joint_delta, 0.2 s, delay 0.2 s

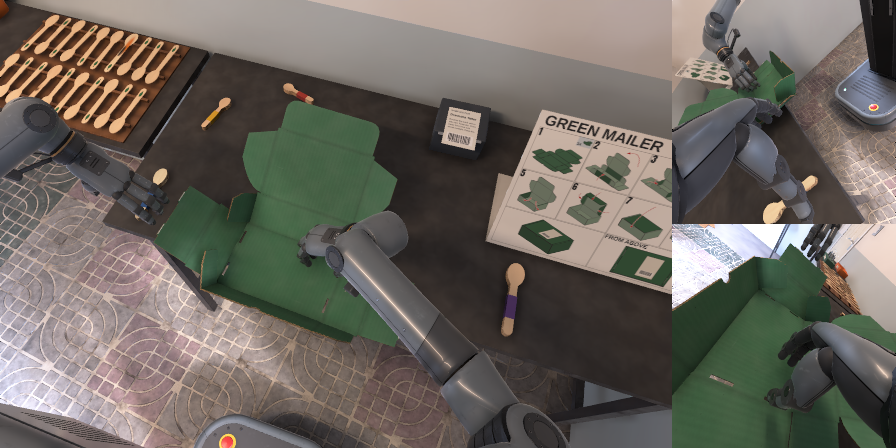R joints 37 44 -57 100 72 -52 -31, 536 -49 821, -1 -2 -100, 17 99 -2, 47, tips 17 15 123, 26 79 125, 6 78 124, -15 76 121. L joints 13 65 -14 96 100 -82 -82, 505 364 891, 4 2 -100, 7 100 2, 96, tips 17 26 115, 31 -119 116, 6 -120 117, -19 -120 113. Torso joints 708. Base. Camera 210 -183 1659, 45 15 -88, 32 -95 0

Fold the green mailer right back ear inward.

R457574521626359466758504t500498500i500501500m500501500r499504500 L547483448621414527713500t500492504i498520509m500520508r502520508 B500500500
